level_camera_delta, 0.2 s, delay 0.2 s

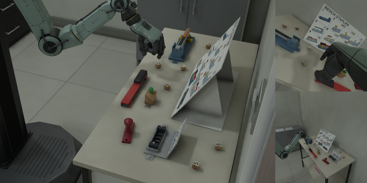R 76 809 1357, 5 100 4, 91 -3 -41, 30, tips 19 22 149, 19 90 150, 8 53 89, -13 48 80. Base. Camera 911, 1 60 80, 100 -2 0

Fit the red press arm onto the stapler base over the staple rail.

R448509428495498503501t500500500i500500500m500500500r500501499 B500500500
